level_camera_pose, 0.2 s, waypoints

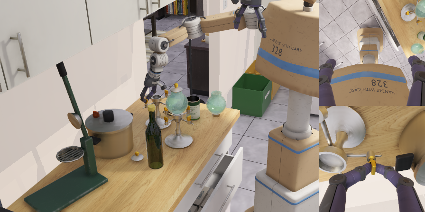R -120 909 1833, -33 93 15, -66 -11 -74, 0, tips 0 -7 144, 0 10 146. L 310 475 1498, 0 100 0, -53 0 85, 126, tips 0 75 146, 0 -74 147. Base. Camera 1082, -3 46 89, 100 6 0
R470727708467593515434489426000t500500500i500500500 L577619624500600500447500585126t500500500i500500500 B500500500

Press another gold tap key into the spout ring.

R470728708467593515434489426000t500526483i500458470
